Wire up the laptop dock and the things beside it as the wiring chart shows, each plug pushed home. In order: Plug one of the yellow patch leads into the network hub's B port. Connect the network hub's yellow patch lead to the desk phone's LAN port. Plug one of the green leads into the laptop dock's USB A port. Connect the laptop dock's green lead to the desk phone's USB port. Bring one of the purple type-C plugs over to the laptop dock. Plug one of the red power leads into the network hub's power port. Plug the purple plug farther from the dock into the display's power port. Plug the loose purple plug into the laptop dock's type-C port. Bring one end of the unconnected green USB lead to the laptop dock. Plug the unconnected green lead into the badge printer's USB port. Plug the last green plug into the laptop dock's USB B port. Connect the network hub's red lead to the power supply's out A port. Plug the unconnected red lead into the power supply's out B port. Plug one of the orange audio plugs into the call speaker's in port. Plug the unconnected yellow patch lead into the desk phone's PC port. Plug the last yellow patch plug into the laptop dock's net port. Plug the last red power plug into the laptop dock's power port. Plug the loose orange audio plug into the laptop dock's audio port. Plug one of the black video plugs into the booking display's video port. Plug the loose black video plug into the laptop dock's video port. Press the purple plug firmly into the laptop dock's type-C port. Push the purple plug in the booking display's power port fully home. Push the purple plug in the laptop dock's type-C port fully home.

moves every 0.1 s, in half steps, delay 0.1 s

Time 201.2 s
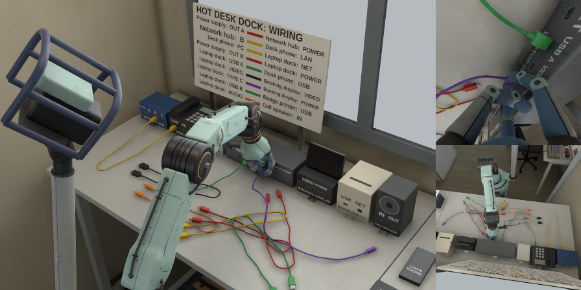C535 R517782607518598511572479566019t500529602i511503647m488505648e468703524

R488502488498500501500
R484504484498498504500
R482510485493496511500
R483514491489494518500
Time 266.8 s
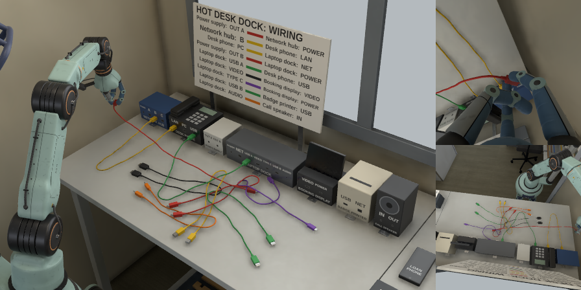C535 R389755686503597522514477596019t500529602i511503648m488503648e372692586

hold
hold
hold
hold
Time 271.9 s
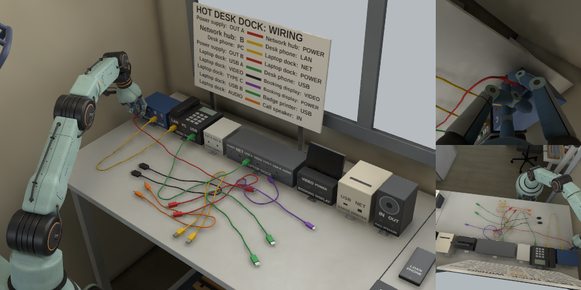C535 R404781705514598516561479576018t500529602i511501647m488502648e376718610

hold
R501502502
R503502505
R505502509
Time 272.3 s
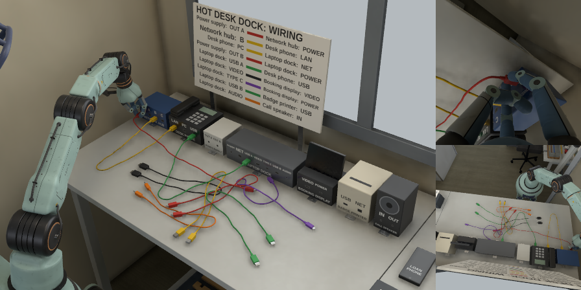C535 R404781705514598516561479576018t500528602i511501647m488502648e376718611

R506502510
R507502508500496500500
R505502504500490500500
R505504504500490500500
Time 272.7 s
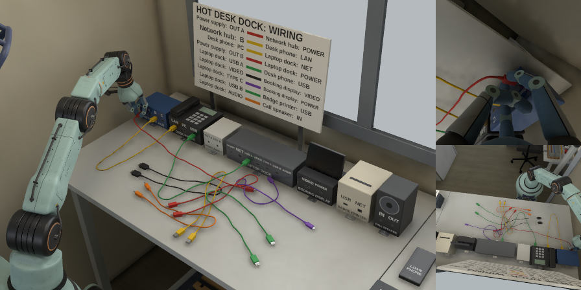C535 R405781706514598516559479578018t500529602i511499646m488499647e376721612

R504504507
R502502508502506499500
R500502507502518499500
R497502506500518500500
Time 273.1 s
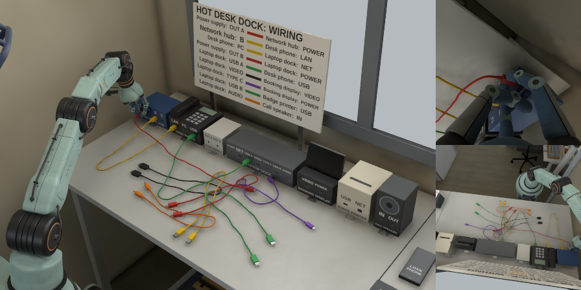C535 R405781707514598516560479577018t500528602i510498645m487498647e376721612

R500504507500510500500
R503502505502500499500
R505502504502492499500i497512502m508512499
R505502504500490500500i496518502m511517498
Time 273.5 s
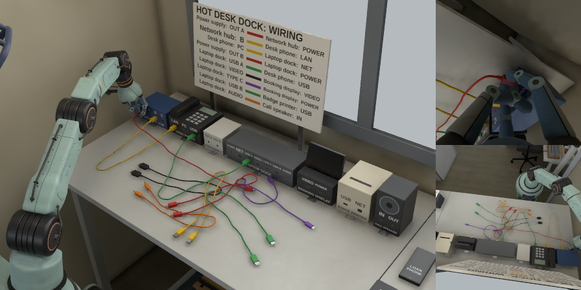C535 R405782707515598516563478574018t500528602i510498646m487498647e376723613

Ri496521501
Ri491517497m516513494
R502500503i487506495m519510493
Ri486503495m520506492
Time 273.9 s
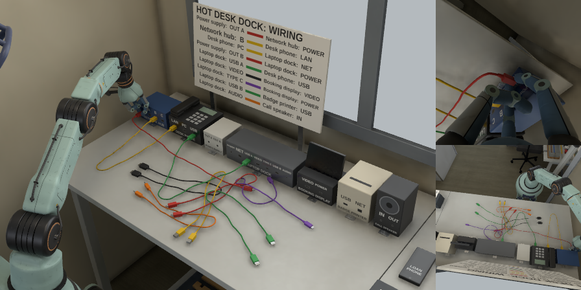C535 R405782707514598516561479576025t500529602i512515649m489509647e376722613

hold
hold
hold
hold
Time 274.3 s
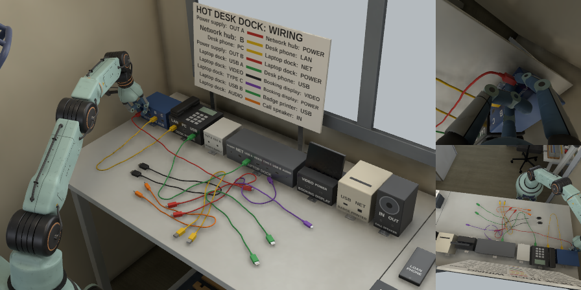C535 R405782707514598516561479577025t500529602i513515649m490509647e376722613

R499500503
R497498499
R496498498
R496498498
